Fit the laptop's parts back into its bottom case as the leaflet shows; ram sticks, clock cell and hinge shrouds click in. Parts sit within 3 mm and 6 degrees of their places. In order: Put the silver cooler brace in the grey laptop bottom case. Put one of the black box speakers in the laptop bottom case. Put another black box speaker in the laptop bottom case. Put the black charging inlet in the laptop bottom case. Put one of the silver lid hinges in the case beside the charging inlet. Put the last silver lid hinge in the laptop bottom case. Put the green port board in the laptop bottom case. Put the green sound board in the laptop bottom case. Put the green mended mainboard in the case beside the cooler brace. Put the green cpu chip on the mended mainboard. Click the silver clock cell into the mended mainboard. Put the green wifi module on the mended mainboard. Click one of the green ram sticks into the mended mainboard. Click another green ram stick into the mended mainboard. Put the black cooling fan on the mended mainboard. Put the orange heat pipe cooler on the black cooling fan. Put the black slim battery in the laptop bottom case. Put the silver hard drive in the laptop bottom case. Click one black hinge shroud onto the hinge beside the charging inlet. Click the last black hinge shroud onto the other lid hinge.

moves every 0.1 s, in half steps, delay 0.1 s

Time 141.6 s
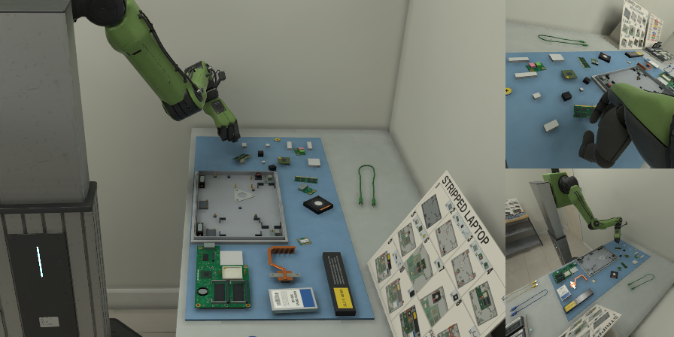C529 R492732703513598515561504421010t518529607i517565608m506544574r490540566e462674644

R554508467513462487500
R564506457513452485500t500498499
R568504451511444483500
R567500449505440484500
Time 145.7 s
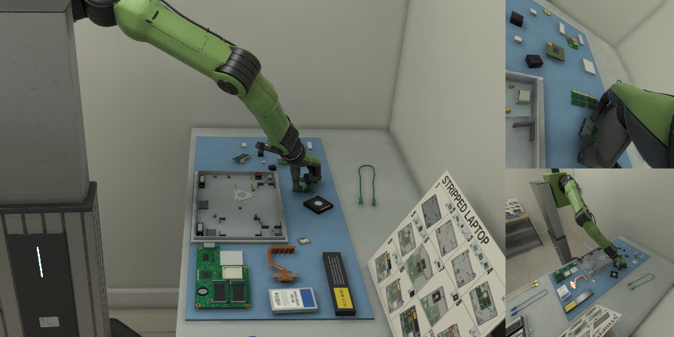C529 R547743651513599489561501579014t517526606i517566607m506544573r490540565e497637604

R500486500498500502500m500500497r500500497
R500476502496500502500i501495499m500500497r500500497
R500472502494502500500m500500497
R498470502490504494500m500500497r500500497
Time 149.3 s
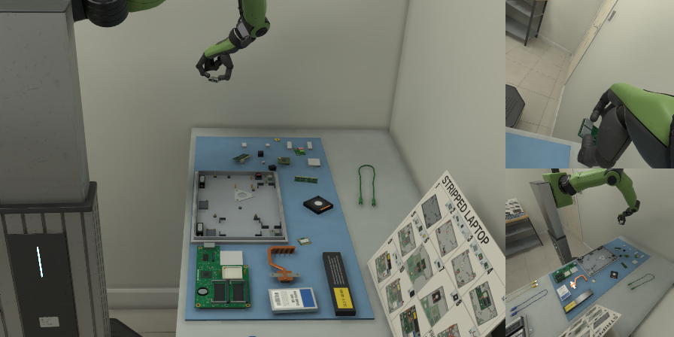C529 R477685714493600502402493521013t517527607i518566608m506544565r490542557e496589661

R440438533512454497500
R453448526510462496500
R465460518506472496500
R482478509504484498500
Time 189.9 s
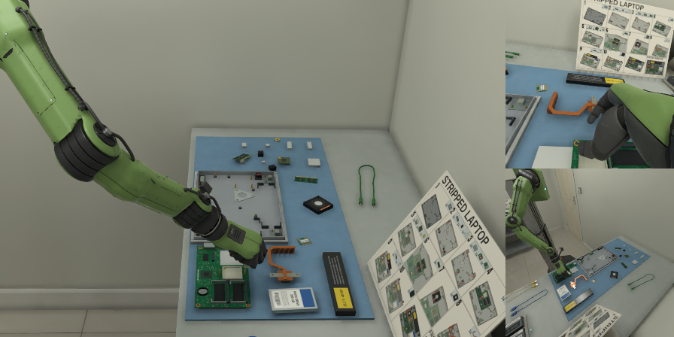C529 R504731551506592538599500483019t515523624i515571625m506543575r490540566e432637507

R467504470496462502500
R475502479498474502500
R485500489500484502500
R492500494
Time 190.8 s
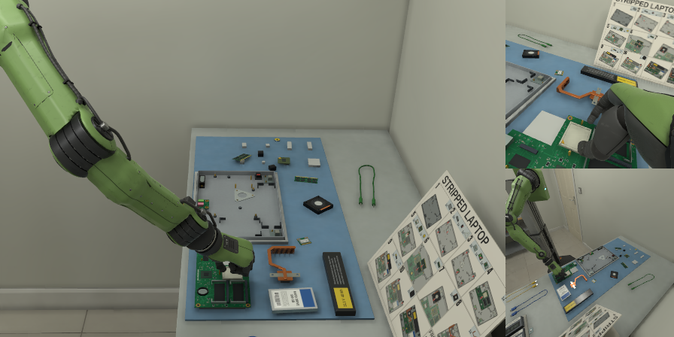C529 R499732546497593537600501506019t515523624i515571625m506543575r490540566e432634504

R498522508500500496500
R498524508
R498520504500502498500
R500512500
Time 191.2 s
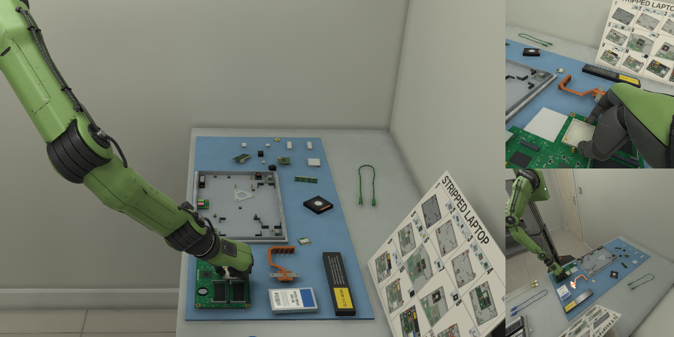C529 R498736547499593537600499506019t515523624i515571625m506543575r490540566e430638506

hold
R500506500500500500500
hold
Rt499503500i499497500
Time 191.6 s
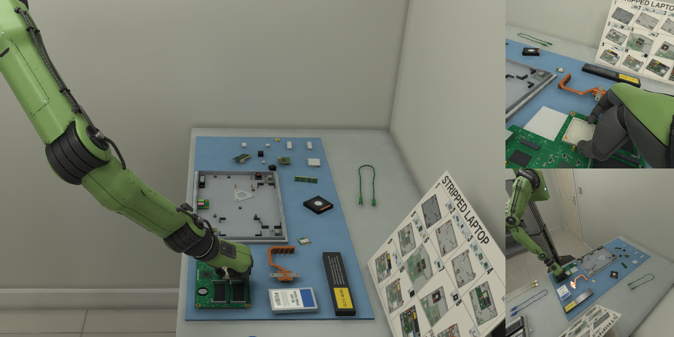C529 R498736547499593538600499505019t516523624i515571625m506543575r490540566e429639506

Rt499506500i500493500
Rt500505499i501495499m500500499r500501499
R502506500t500512497i501488497m500500497r500500497
Rt500516496i502484496
R502502500i502485496m500500497r500500497
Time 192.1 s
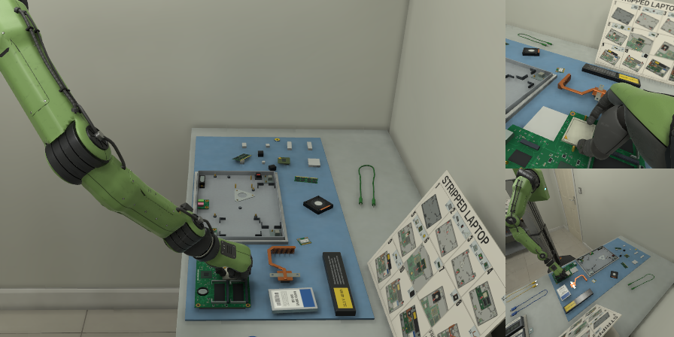C529 R498736547499593538600499505016t516525624i515568625m506543573r490540564e429639506

R502496500m500500497r500500497
R502486500500500502500m500500497r500500497
R502478500498500502500m500500497r500500497
R500472500498500502500t501511497i501490497m500500497r500501497
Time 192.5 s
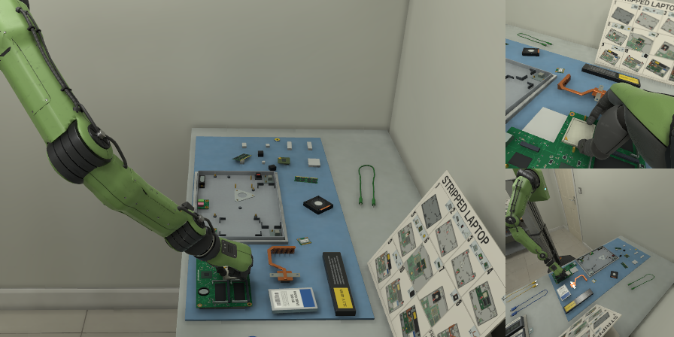C529 R499735547498593537600500505016t515525624i516568625m506543569r490540560e431636505

R498470502498500504500t501507499i500494499m500500497
R498480502t501509498i500492498m500500497r500501498
Rt501511498i500490498m500500497r500501498
Rt501512497i501489497m500501498
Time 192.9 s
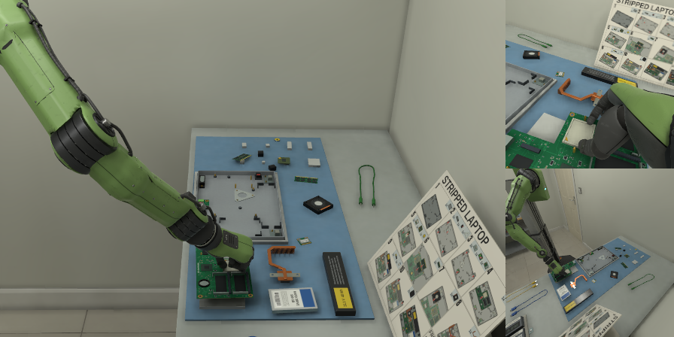C529 R498730547496593536600502505016t515525624i515569625m506543565r490541557e433632503

Rt502514497i502487497r500501499
Rt502515496i503485496m500501499r499501499
R498498500t502516496
Rr500501500 B504500502
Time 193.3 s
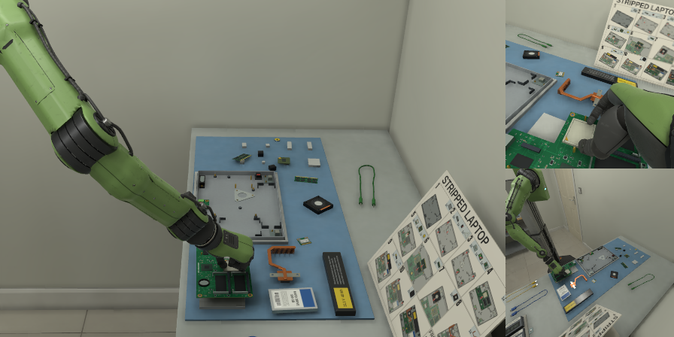C529 R498730547496593536600502505016t515525624i516569625m506545563r490543556e433632503

B515500509
B531501519
B545501527
R503500514 B554502531
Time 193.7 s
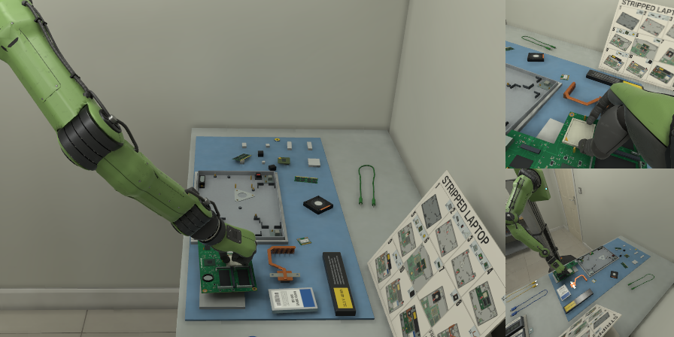C529 R501730555496593537600502508016t515526624i516569626m506545563r490543556e437632511

B556502532
B550501529
B539501521
B524500514
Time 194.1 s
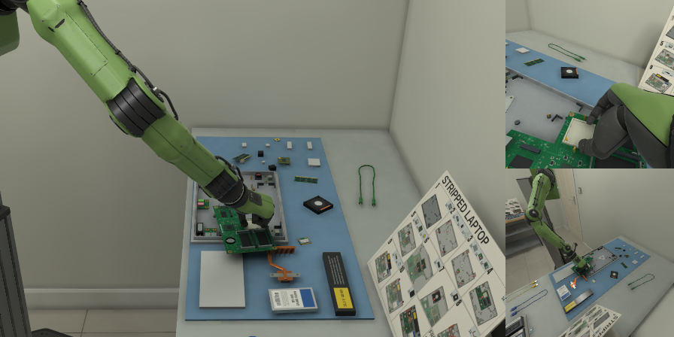C529 R511730593492593535599502516016t515526624i516569626m506545563r490543556e451632540

R498496492
R498498492
hold
hold
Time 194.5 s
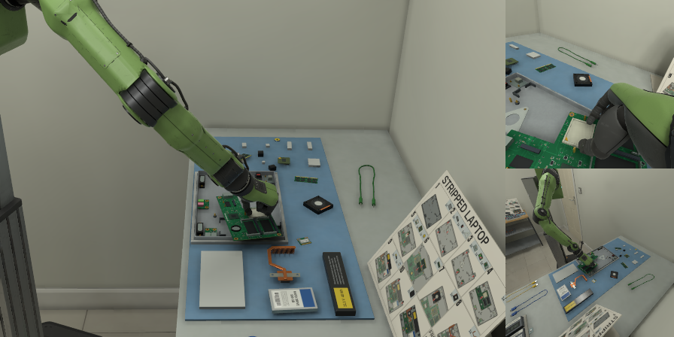C529 R512730601491593535598502519016t515526624i516569626m506545563r490543556e454632549

hold
hold
hold
hold
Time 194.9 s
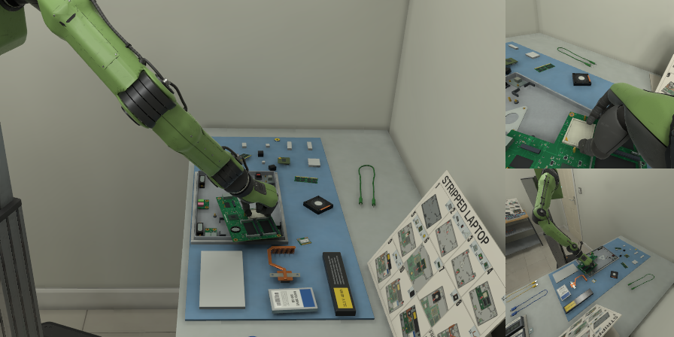C529 R512730601491593535598502519016t515526624i516569626m506545563r490543556e454632549

R497488524504500500500
R493480554506502500500
R486480583506508498500
R475486599504514496500
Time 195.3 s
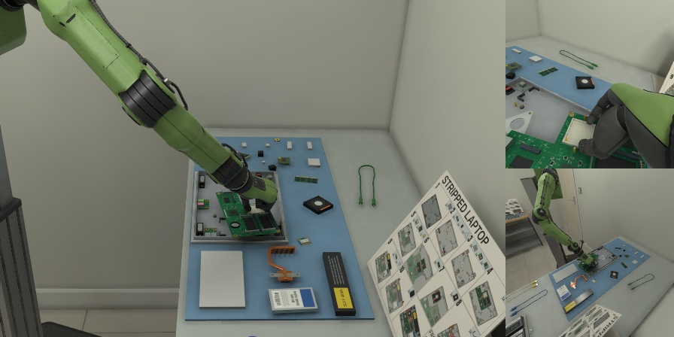C529 R512728606492592537598502518016t514526624i516569626m506545563r490543556e454631549

R465498604504518496500
R463510598502518498500
R470514579502512500500
R479512555502506502500
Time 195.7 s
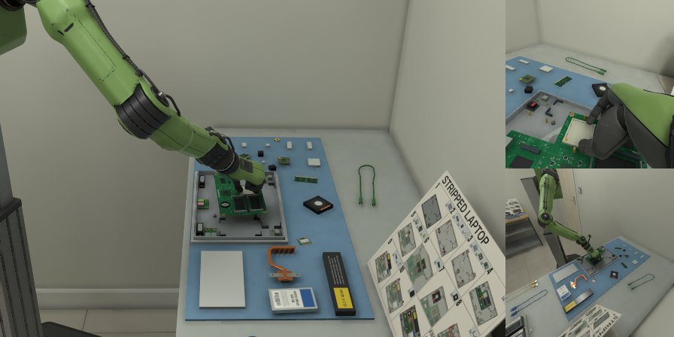C529 R506728627499591541600499506016t514526624i516569626m506545563r490543556e449642555

R489508529
R493504514502502502500
hold
hold
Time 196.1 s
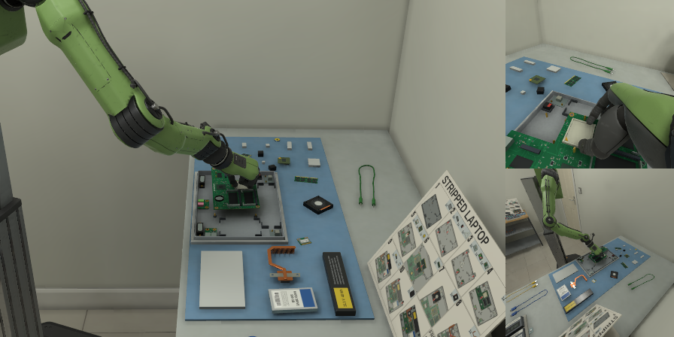C529 R503730636499591542600500503016t515526624i516569626m506545563r490543556e446649560

hold
R500508498500502502500
R500514498498504502500
R500518498498504502500
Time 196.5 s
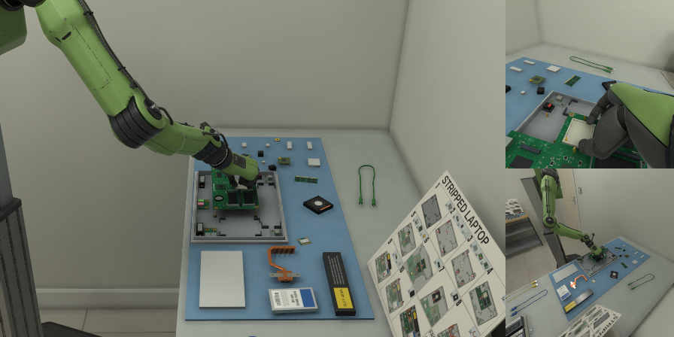C529 R503730635499591542600500502016t515526624i516569626m506545563r490543556e445649560

R500518500
R500516500
R498514500
R498512498
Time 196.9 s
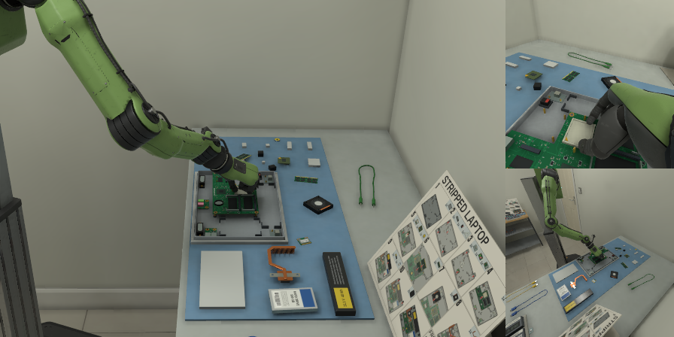C529 R503735635499591541600501501016t515526624i516569626m506545563r490543556e443653563

R498508500
R500504500500500500500
hold
hold
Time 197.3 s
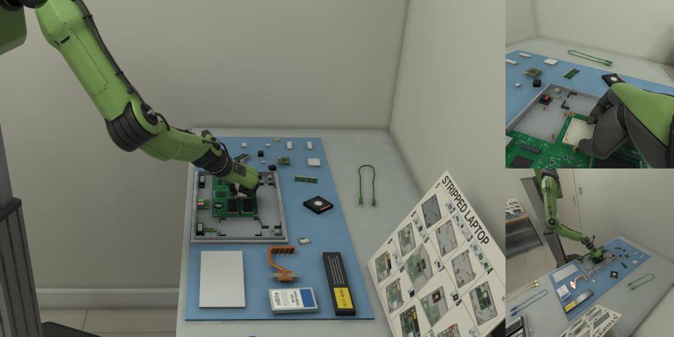C529 R503736635499591541600501501016t515526624i516569626m506545563r490543556e443653564

Rt501514496i501486496m500500501
Rt501506498i500494498m500499505r500498504
Rt500497500i499503500m500501507r500499505
Rt500494500i499506500m500499509r500497507
Rt500493500i499507500m500498505r500498507
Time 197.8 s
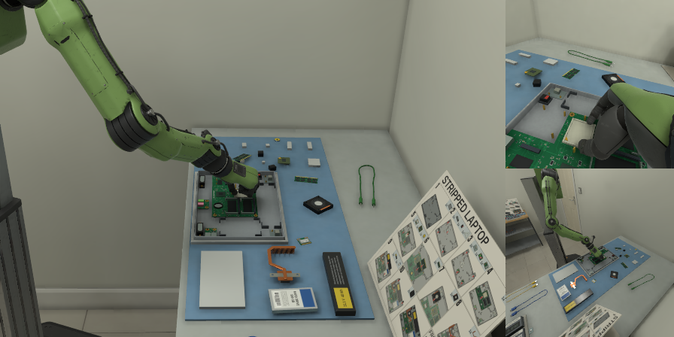C529 R503736635499591541600501501016t515525624i516569625m506544567r490542559e443653564

Rt500493500m500499504r500499505
R500500502t500497500i500501500
Rt500500501
R498496500t500501500
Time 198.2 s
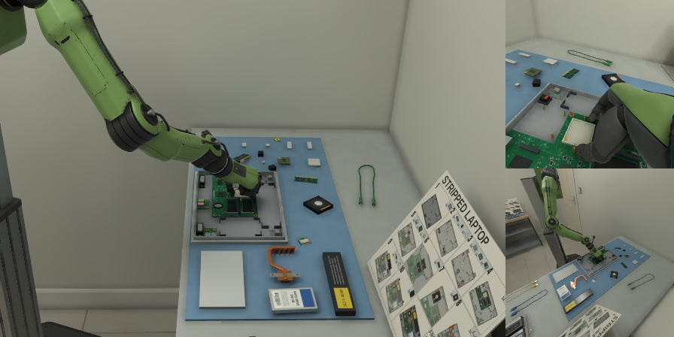C529 R503736635499591541600501501027t515518624i515575625m506543574r490540566e443653564

R498492500
R500484498
R500478496
R500480496
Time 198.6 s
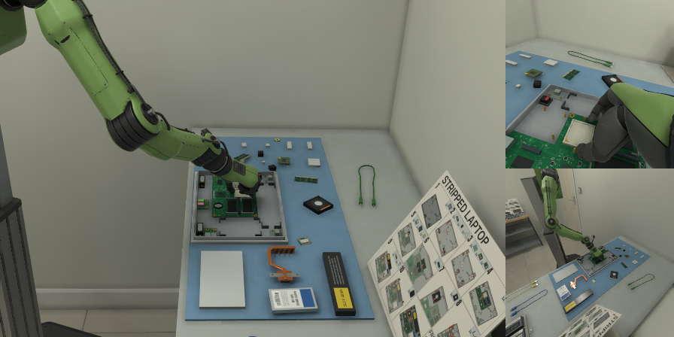C529 R503734635499591541600501501025t515519624i515575625m506543574r490540566e444651562

R498490498500500500500
hold
R500500500
hold
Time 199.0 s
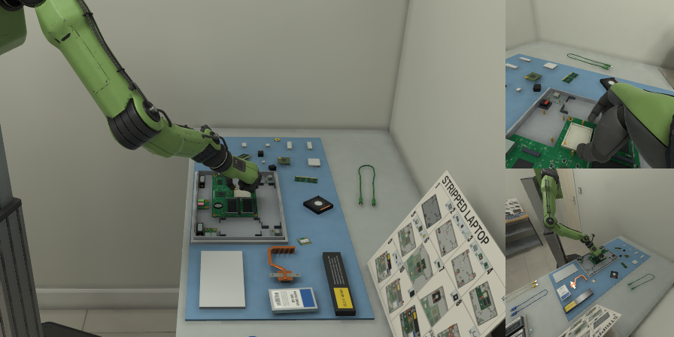C529 R503732635499591541600501500025t515519624i515575625m506543574r490540566e445650561

B503500500
B512500498
B524500497
B537500497
